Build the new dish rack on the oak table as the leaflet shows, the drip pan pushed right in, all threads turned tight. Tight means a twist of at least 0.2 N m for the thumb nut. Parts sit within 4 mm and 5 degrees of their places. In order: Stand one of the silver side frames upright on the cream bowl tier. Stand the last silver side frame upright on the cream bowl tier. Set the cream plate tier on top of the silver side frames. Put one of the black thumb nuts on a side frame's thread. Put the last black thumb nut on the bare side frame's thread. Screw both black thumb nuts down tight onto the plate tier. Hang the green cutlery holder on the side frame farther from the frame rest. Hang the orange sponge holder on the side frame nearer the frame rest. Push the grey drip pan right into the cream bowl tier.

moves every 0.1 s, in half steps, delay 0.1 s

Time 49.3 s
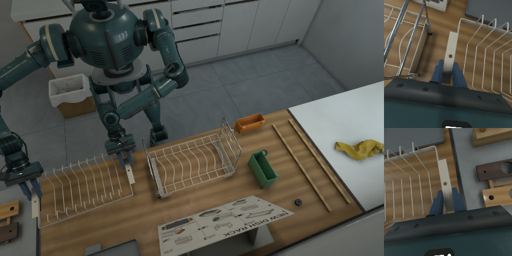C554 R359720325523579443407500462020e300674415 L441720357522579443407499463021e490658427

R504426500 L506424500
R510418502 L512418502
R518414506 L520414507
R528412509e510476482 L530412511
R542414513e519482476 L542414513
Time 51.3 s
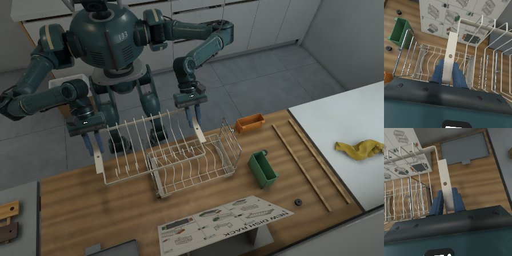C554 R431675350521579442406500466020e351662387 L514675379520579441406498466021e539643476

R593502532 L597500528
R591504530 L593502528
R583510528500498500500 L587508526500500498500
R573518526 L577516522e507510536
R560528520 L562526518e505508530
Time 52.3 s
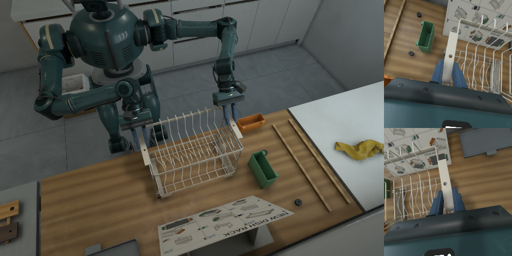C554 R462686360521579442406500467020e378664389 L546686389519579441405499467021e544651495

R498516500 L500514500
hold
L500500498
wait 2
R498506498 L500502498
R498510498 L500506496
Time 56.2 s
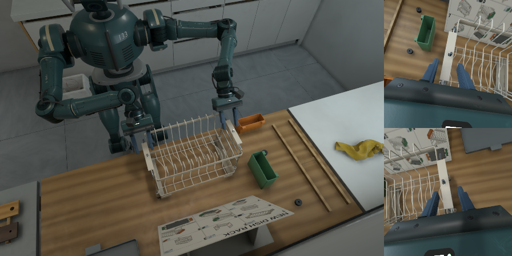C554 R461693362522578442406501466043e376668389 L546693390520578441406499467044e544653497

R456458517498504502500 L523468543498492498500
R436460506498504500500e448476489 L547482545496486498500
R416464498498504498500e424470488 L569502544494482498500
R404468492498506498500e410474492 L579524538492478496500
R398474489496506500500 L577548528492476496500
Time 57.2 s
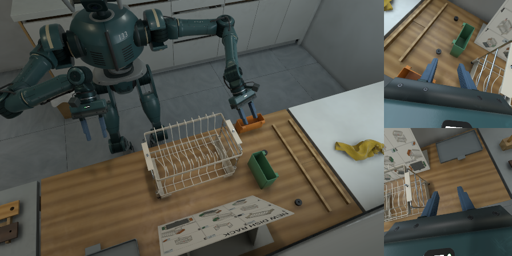C554 R416675363517574435403500475043e334661390 L574707404546570445423500436048e544658507

R394496491494510500500 L537590479496484496500e501516448
R394496491494508500500 L539586477496486496500e500516440
R396496491496506500500 L539578475496488496500
R400496491498506500500 L539568477498490498500
R412494492498504500500 L534552481498492498500
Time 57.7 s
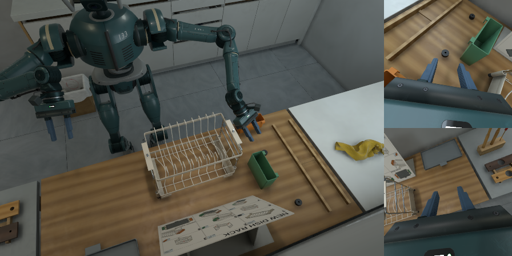C554 R387674360513571431402500482043e308661405 L585730398555566449432500426048e544664492

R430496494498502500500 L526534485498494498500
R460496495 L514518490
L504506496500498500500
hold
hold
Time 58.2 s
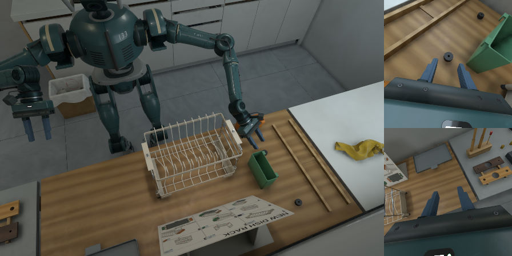C554 R375673359512570430401500483043e300660413 L589737396558565451435500424048e543667487

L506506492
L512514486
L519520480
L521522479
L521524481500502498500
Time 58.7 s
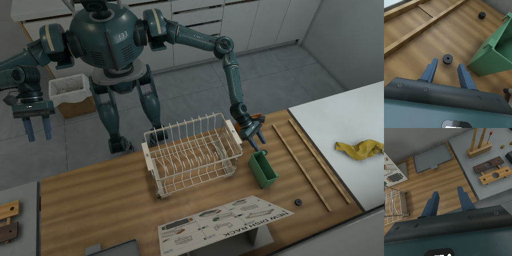C554 R375673359512570430401500484043e300660413 L592740393558565451435500424048e542669483

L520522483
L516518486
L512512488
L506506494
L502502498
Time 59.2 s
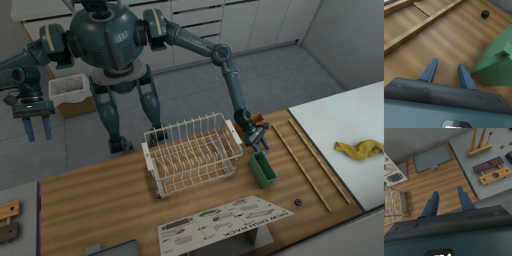C554 R375673359512570430401500484043e300660413 L597745389558565451435501424048e538673475

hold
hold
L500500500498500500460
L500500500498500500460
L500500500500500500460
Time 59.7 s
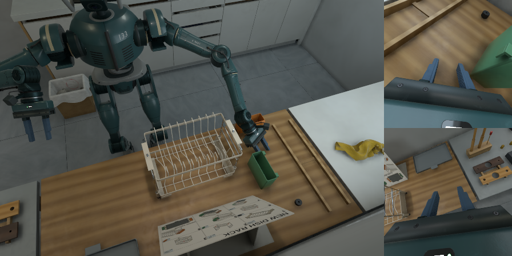C554 R375673359512570430401500484043e300660413 L597745389558565450435500424039e538673475

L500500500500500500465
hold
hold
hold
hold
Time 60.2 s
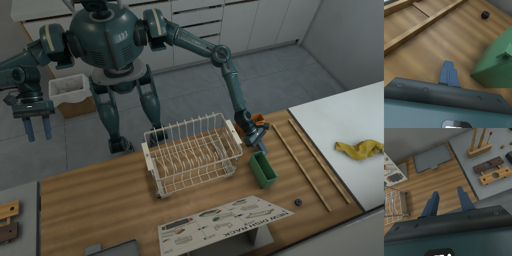C554 R375673359512570430401500484043e300660413 L597745389558564450435500424000e538673476

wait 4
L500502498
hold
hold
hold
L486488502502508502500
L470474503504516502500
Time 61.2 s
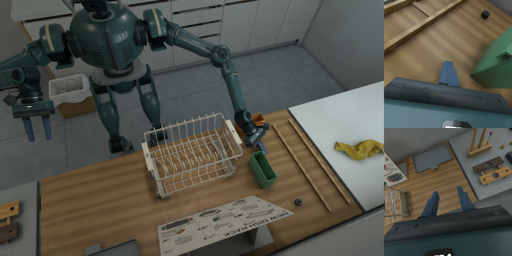C554 R375673359512570430401500484043e300660413 L597745388557565450434500425000e539673476

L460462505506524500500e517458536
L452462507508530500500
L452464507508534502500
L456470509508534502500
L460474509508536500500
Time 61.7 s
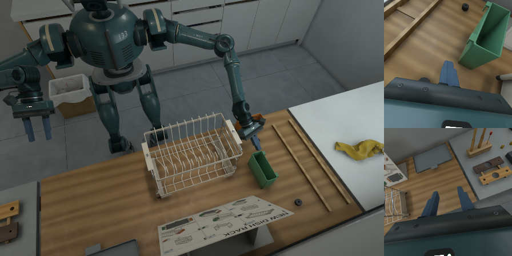C554 R375673359512570430401500484043e300660413 L586737390544568442419503441000e542664485

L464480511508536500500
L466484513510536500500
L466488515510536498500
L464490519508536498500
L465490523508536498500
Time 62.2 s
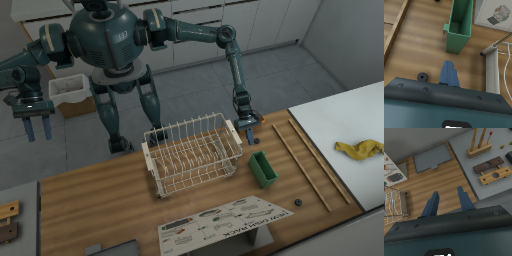C554 R375673359512570430401500484043e300660413 L575731393522574436404507475000e544659494

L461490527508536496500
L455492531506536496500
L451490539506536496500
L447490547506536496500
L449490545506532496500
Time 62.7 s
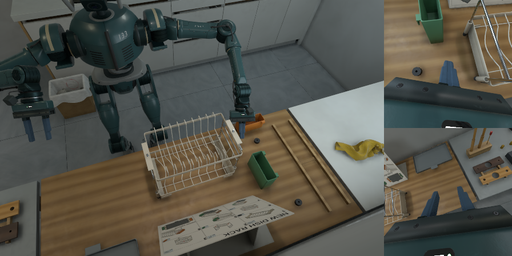C554 R375673359512570430401500484043e300660413 L563728402503577437401511508000e544658506

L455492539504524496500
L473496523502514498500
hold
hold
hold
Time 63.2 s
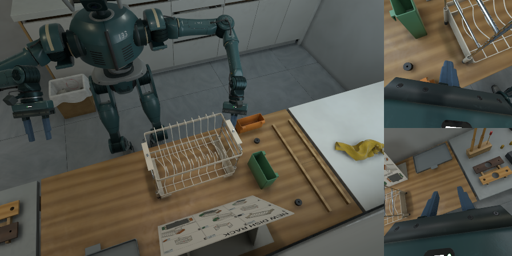C554 R375673359512570430401500484043e300660413 L556727409496579438404513523000e544658512

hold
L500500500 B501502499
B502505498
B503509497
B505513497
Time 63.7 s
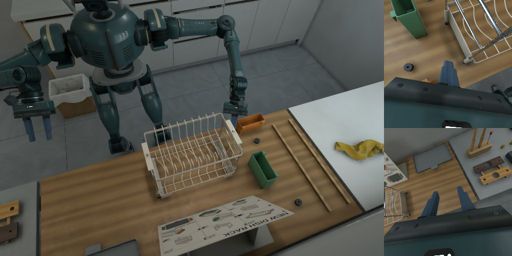C554 R376673359511570430401500484043e301660413 L557727408495579439404513523000e545658511

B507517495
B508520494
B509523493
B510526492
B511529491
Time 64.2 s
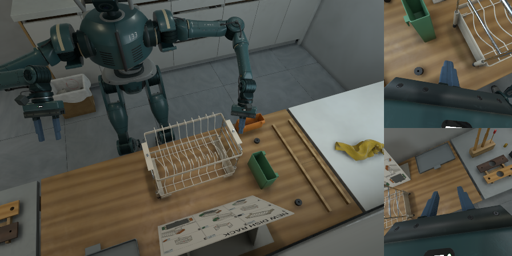C554 R384673359510570430401500486043e309660415 L566727405494579439404513525000e555658508

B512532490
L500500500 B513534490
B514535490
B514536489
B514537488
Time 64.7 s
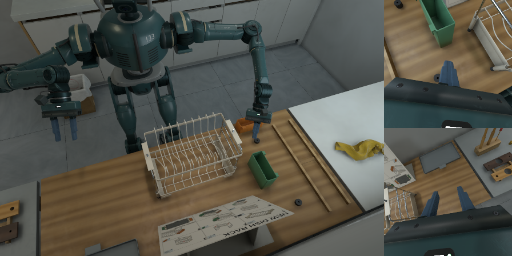C554 R399673359507570429401500490043e325660418 L582727398492579439405513529000e574658501

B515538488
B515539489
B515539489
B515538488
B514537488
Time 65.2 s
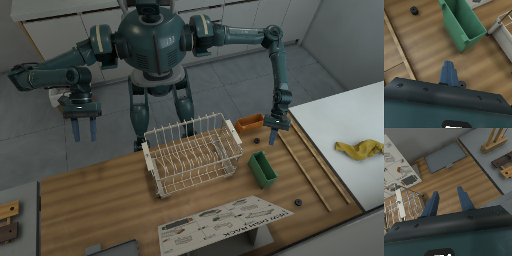C554 R415673359504570429400500494043e344660420 L600727389489579439407513533000e597658493

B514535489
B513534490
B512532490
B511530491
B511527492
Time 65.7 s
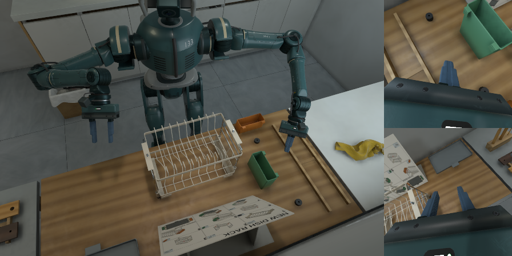C554 R430673357501570429400500498043e361660422 L615727380487579440408513537000e617658484

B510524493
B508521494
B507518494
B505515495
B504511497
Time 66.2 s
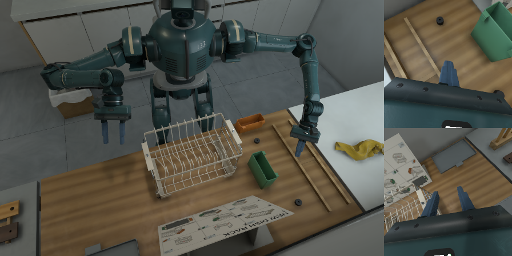C554 R439673356499570429400500501043e373660422 L625727374485579440409513539000e630658478

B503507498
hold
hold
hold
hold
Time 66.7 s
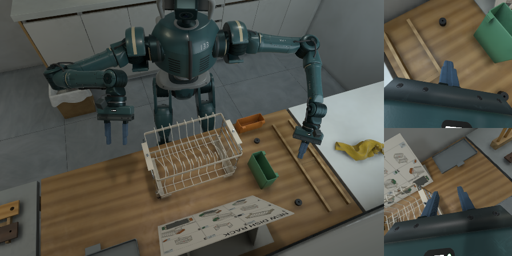C554 R441673356499570429400500501043e376660422 L627727373485579440409513540000e634658476

hold
L486502512502510500540
L471504525504520500540
L463508533506526500540
L459508537508530500537
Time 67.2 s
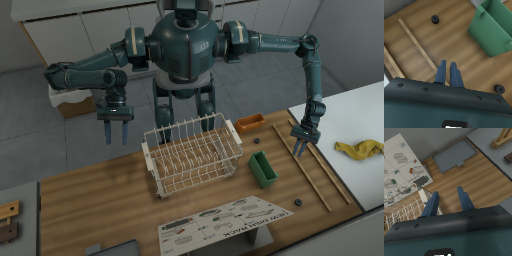C554 R441673356499570429400500501043e376660422 L623728377479580444413512549015e633658478

L459508539508534500500
L461506537508536498500
L461506535508536498500
L463506535508534498500
L465504535508534498500
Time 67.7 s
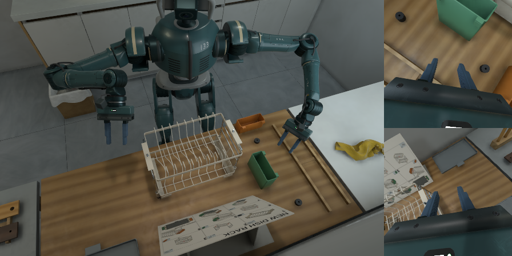C554 R441673356499570429400500501043e376660423 L612729387465584459433508574048e634659480

L467504535508534496500
L467504535508534496500
L465504535508534496500
L465504537506534496500
L465506537506534496500
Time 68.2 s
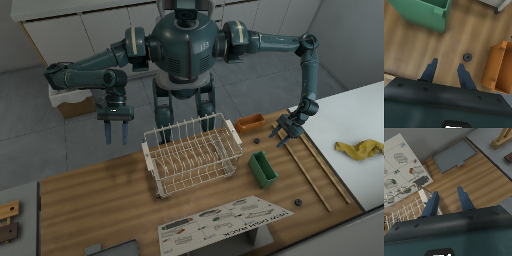C554 R441673356499570429400500501043e376660422 L603730396457588478461504592048e634659479

L465508537506534494500
L467510533506534494500
L473512525504530496500
L480512517504522496500
L488508510502512498500
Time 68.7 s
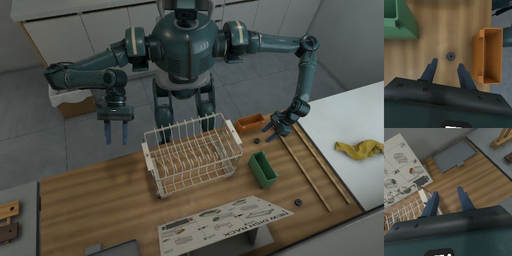C554 R441673356499570429400500501043e376660422 L594733405457590495489501599048e633659477

hold
L500500500500500500500
hold
L500502500
L496512500
L490522502
L486530502
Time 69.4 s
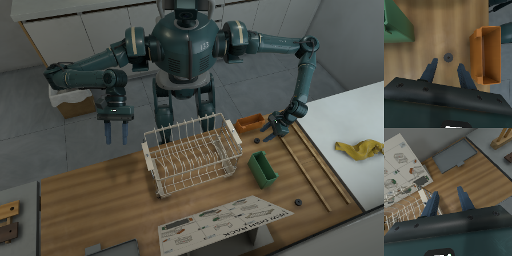C554 R441673356499570429400500501043e376660422 L593735405458591497493500600048e633660475

L482534500502500500500
L484534500e499502476
L486532500e498500482
L488526500e498502486
L490520500
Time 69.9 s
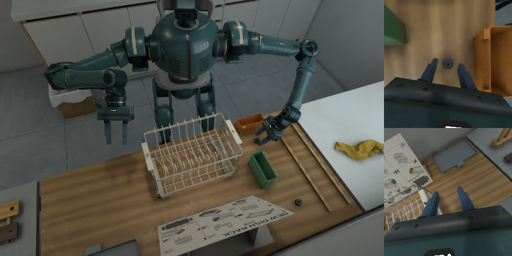C554 R441673356499570429400500501043e376660422 L589743405458591497493499600048e633660470

L494510500
hold
hold
L500500500500500500460
L500500500500500500460
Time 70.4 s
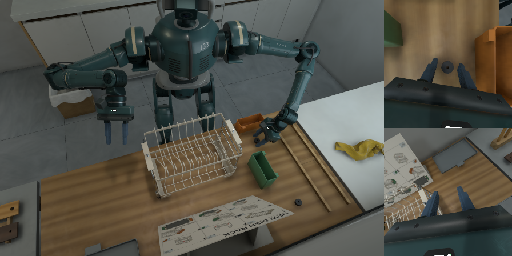C554 R441673356499570429400500501043e376660423 L588746406458591497493499600048e633661469

L500500500500500500460
L500500500500500500462
hold
hold
hold
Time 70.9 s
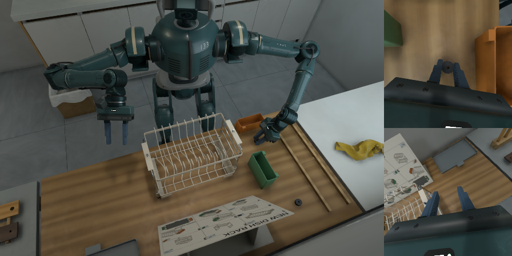C554 R441673356499570429400500501043e376660423 L587746405458591497493499600026e633661469

hold
L500482500500498500500
L500462498500496500500
L498446496500488500500
L494436492500480500500
L490428486500472500500
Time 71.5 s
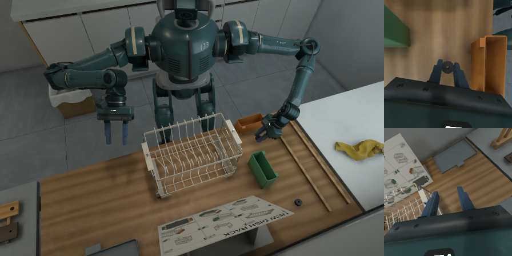C554 R441673356499570429400500501043e376660423 L587737405458591495486500599026e633660472

L484426482500466500500
L480426481500464500500
L479426479500464500500
L477428479500464502500
L475428479500462502500
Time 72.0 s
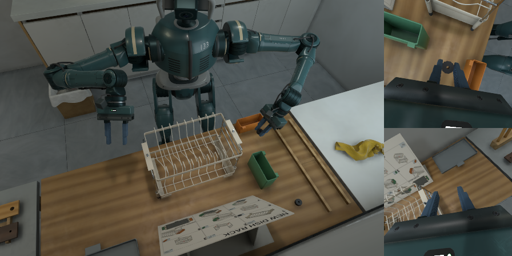C554 R441673356499570429400500501043e376660423 L582715399463591480453500588026e634657477

L472430481500462500500
L470434483500464500500
L468436483500464500500
L464438485500464500500e497478470
L460442487500464500500e495470464
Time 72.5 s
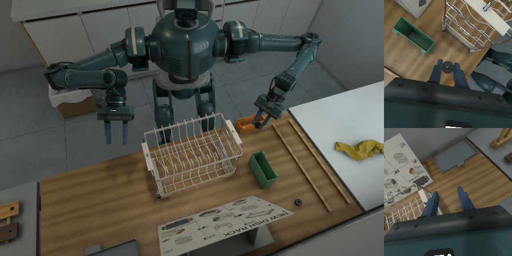C554 R441673356499570429400500501043e376660423 L575699395470591470428500570026e633654474

L458444489500464502500
L454448489500464502500
L450452491502464500500
L446458493502462500500
L442464495500462500500
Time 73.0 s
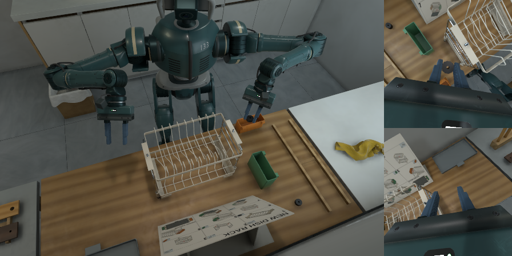C554 R441673356499570429400500501043e376660422 L560683392483591462408499539026e629643458

L444476495500464502500
L448486495500466502500
L460502491500472500500
L472514489500478500500e473478461
L486524486500488502500
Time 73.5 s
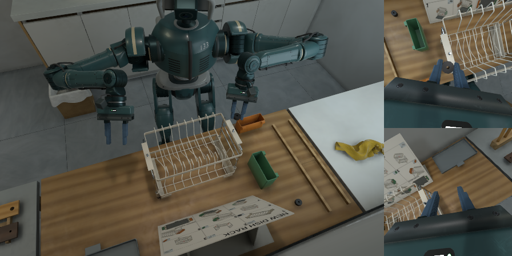C554 R441673356499570429400500501043e376660422 L548681390494591458401499511026e620634442

L494524486
L500516492500498500500
hold
L500500500
hold
hold
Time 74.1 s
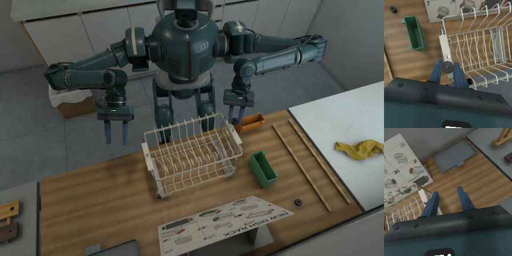C554 R441673356499570429400500501043e376660422 L548685388495591458400499509026e619635440

L498502496
L498502492
L500502490
L500502490
L498502490
L498502490
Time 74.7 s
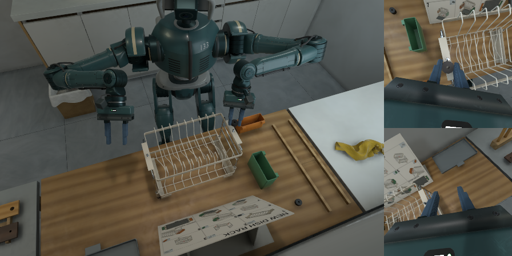C554 R441673356499570429400500501043e376660422 L547685386495591458400499509026e619635439

L498502488
L500502488
L500502490
L498502490
L498504492
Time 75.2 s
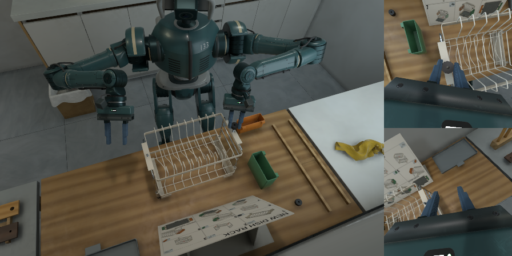C554 R441673356499570429400500501043e376660422 L547686383495591458400499509026e617635437

L500506494
L500510498
L500510500
L500510500
L500510500
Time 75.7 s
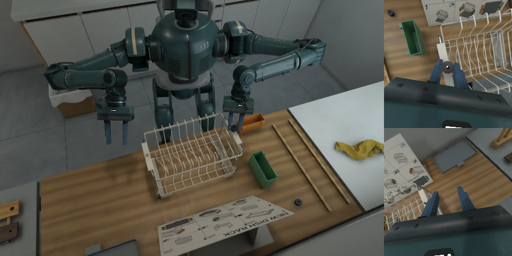C554 R441673356499570429400500501043e376660422 L547688382495591458400499509026e617636437

L500512500
L500510500
hold
hold
L500502500500500500518
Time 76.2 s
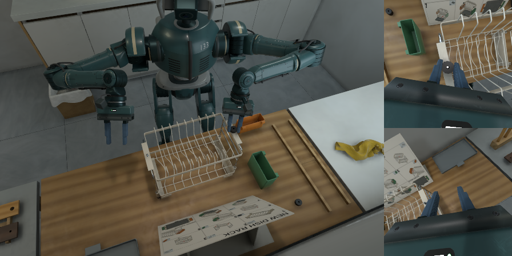C554 R441673356499570429400500501043e376660422 L547690382495591458400499509026e617637436

hold
hold
hold
hold
hold
L502484506
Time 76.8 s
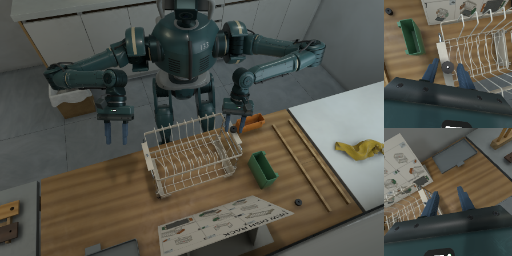C554 R441673356499570429400500501043e376660422 L547690382495591458400499509044e617637436

L504468514
L510458516498500500500
L518458510496500500504e513484528
L538468497494498500500
L558482481490498500500
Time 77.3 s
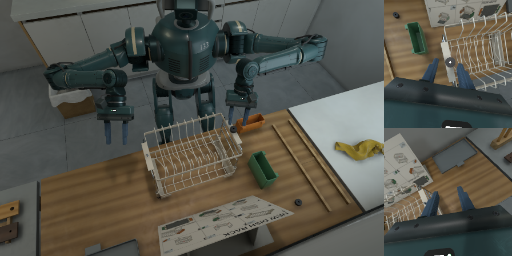C554 R441673356499570429400500501043e376660422 L552681384495589455400499509044e621635443

L575500468488498502500
L583516460488498502500
L585530456488498500500
L583540456486498500500
L579548458486498502500
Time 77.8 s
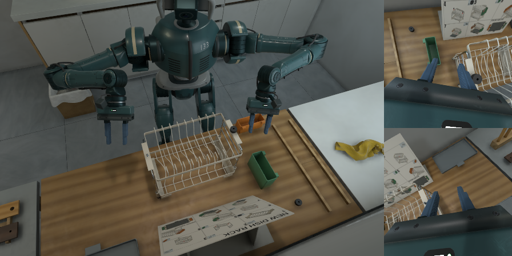C554 R441673356499570429400500501043e376660423 L571684375495584447400499507048e628643454

L577554460486498502500
L573558462488498500500e511526530
L571562464488498500500e507520524
L571562464488498500500e506520518
L571564464488498500500e504518512
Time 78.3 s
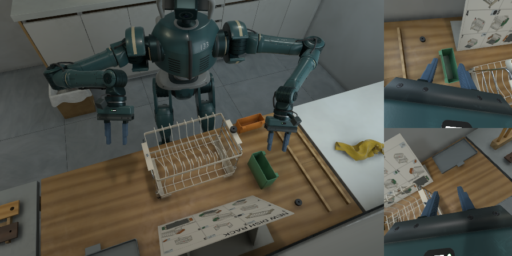C554 R441673356499570429400500501043e376660423 L594702364496577436400499505048e632653464

L569564464488498500500
L569564462490498500500
L565566460492498502500
L563566456490498502500
L555564451492498500500
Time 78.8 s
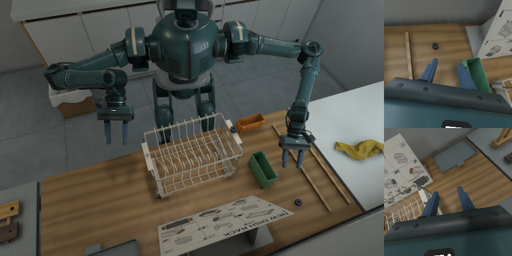C554 R441673356499570429400500501043e376660422 L612720353497570429400499504048e631657461

L547560449492498500500
L535554449
L525550451494498500500
L513540456
L507530466496500500500
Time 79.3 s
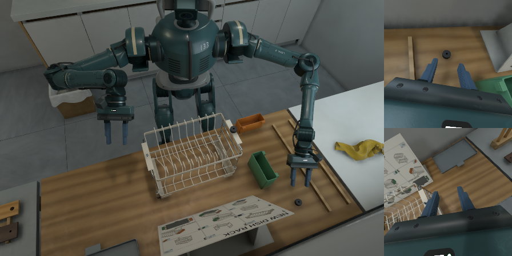C554 R441673356499570429400500501043e376660422 L622734340498567425400500502048e626663447

L503514480
hold
hold
hold
hold
hold
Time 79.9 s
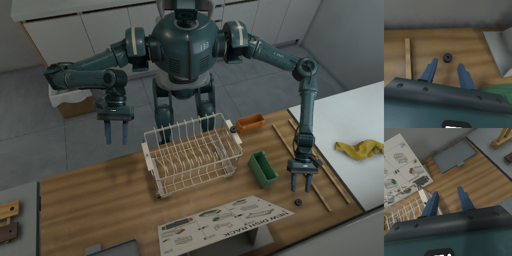C554 R441673356499570429400500501043e376660422 L622736338498566425400500503048e625665445

L498508490
L498518482e487504476
L499526476502500500500
L501526472
L499528472
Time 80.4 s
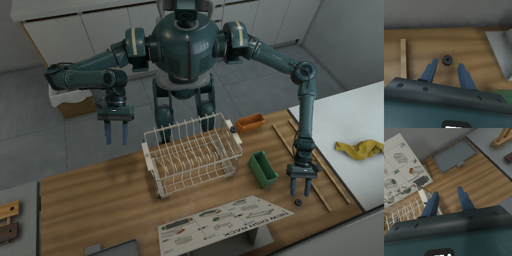C554 R441673356499570429400500501043e376660422 L622741333498566425400500503048e621667439

L501524474
L501518478
L500514484
L500508490
hold
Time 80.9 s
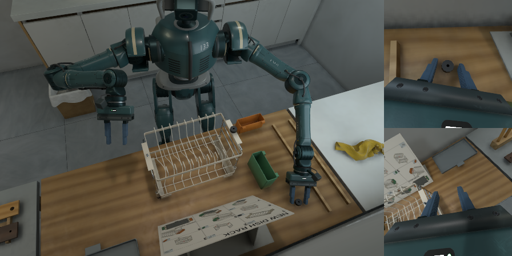C554 R441673356499570429400500501043e376660422 L621746328498567425400500503048e617674434

L500500500500498500500
L500500500500498500460
L500500500500500500460
L500500500500500500460
L500500500500500500464
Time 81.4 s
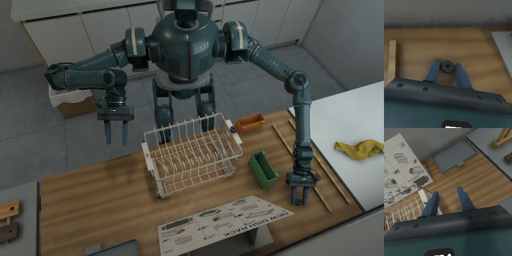C554 R441673356499570429400500501043e376660422 L622746328498567425400500502031e617673434

hold
hold
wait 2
R478500503500506500500 L500482502
R456500507500512500500 L496460502500502500500
R438502510500516500500 L488436504500504500500
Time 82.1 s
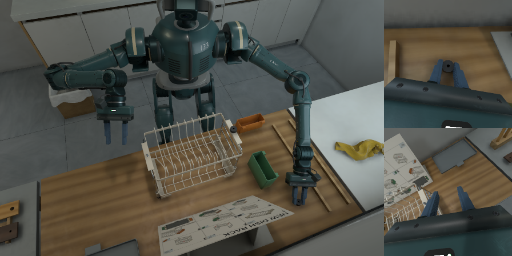C554 R438673356497570429400500504043e374660426 L621743328498566425400500502025e618670435

R428502512500520500500 L478424505500504500500
R424502512500522498500 L466416509500506500500
R426502512500522498500 L454412511500508500500
R434500510500518500500 L444414513502508500500
R448500509500514500500 L438418512500508502500e510454518
